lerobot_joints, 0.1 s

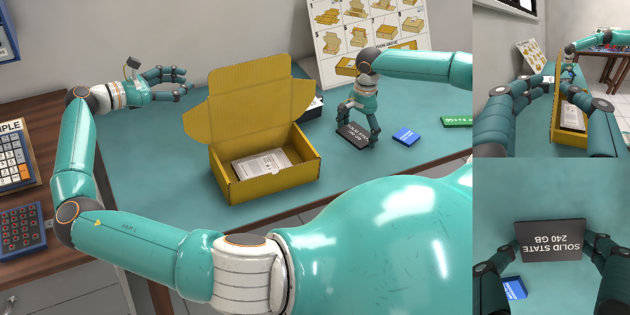R joints 93 66 -77 80 91 -76 22, 579 -303 16, 0 1 -100, 97 22 1, 95, tips 0 -57 145, 12 55 146, -12 55 146. L joints 80 63 -38 67 150 -68 13, 634 166 289, 14 -98 -14, -99 -13 -3, 24, tips 0 21 145, 12 -20 146, -12 -20 146. Torso joints 411. Base. Camera -316 377 952, 69 -24 -69, -36 -93 -4
{"right_j1.pos": 92.7, "right_j2.pos": 66.2, "right_j3.pos": -76.8, "right_j4.pos": 79.9, "right_j5.pos": 91.3, "right_j6.pos": -76.4, "right_j7.pos": 21.7, "right_grip.pos": 75, "right_thumb_x.pos": 0.0, "right_thumb_y.pos": -56.6, "right_thumb_z.pos": 145.5, "right_index_x.pos": 11.5, "right_index_y.pos": 55.0, "right_index_z.pos": 146.4, "right_middle_x.pos": -11.5, "right_middle_y.pos": 55.1, "right_middle_z.pos": 146.2, "left_j1.pos": 79.9, "left_j2.pos": 62.8, "left_j3.pos": -37.8, "left_j4.pos": 66.5, "left_j5.pos": 150.5, "left_j6.pos": -67.7, "left_j7.pos": 13.2, "left_grip.pos": 19, "left_thumb_x.pos": 0.0, "left_thumb_y.pos": 21.1, "left_thumb_z.pos": 145.4, "left_index_x.pos": 11.5, "left_index_y.pos": -19.6, "left_index_z.pos": 146.3, "left_middle_x.pos": -11.5, "left_middle_y.pos": -19.6, "left_middle_z.pos": 146.1, "t1.pos": 411.0, "forward.pos": 0.0, "left.pos": 0.0, "turn_left.pos": 0.0}

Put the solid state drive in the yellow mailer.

{"right_j1.pos": 93.5, "right_j2.pos": 66.9, "right_j3.pos": -76.4, "right_j4.pos": 80.6, "right_j5.pos": 91.9, "right_j6.pos": -78.0, "right_j7.pos": 21.8, "right_grip.pos": 63, "right_thumb_x.pos": 0.0, "right_thumb_y.pos": -39.6, "right_thumb_z.pos": 146.4, "right_index_x.pos": 11.5, "right_index_y.pos": 41.0, "right_index_z.pos": 147.4, "right_middle_x.pos": -11.5, "right_middle_y.pos": 40.1, "right_middle_z.pos": 147.2, "left_j1.pos": 79.8, "left_j2.pos": 62.8, "left_j3.pos": -37.7, "left_j4.pos": 66.7, "left_j5.pos": 150.5, "left_j6.pos": -67.7, "left_j7.pos": 13.2, "left_grip.pos": 19, "left_thumb_x.pos": 0.0, "left_thumb_y.pos": 21.4, "left_thumb_z.pos": 145.5, "left_index_x.pos": 11.5, "left_index_y.pos": -20.5, "left_index_z.pos": 146.5, "left_middle_x.pos": -11.5, "left_middle_y.pos": -20.0, "left_middle_z.pos": 146.2, "t1.pos": 410.7, "forward.pos": 0.2, "left.pos": -0.1, "turn_left.pos": 0.0}
